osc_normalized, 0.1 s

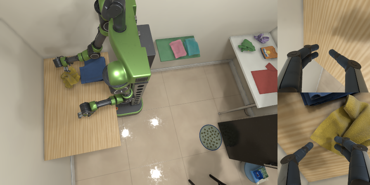R 562 -261 69, 0 4 -100, 18 98 4, 55, tips 0 -37 146, 12 36 146, -12 36 146. L 428 288 190, 61 9 -79, -78 -11 -61, 26, tips 0 22 145, 12 -21 147, -12 -21 146. Base. Camera 85 526 1524, -13 -27 -95, -98 18 9

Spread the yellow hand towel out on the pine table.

[0.000, 0.001, -0.044, -0.003, -0.005, 0.000, 0.11, 0.000, 0.000, 0.000, 0.000, 0.000, 0.000, 0.000, 0.000, 0.000, 0.000, 0.000, 0.000, 0.000, 0.000, 0.000, 0.58, 0.000, 0.000, 0.000, 0.000, 0.000, 0.000, 0.000, 0.000, 0.000, 0.000, 0.000, 0.000]
